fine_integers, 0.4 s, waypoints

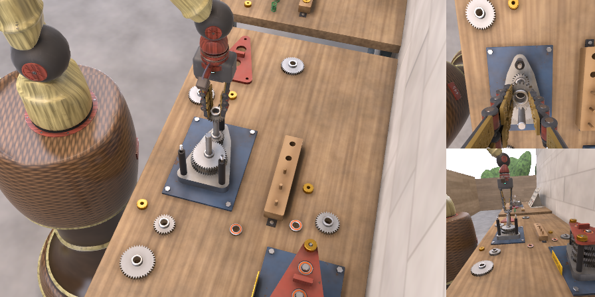R 423 -32 1017, 0 0 -100, 94 -34 0, 25. Camera 386 -898 2018, 4 59 -80, 100 -6 0
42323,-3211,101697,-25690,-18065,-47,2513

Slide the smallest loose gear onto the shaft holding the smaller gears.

42298,-3261,100085,-25694,-18072,-46,1571
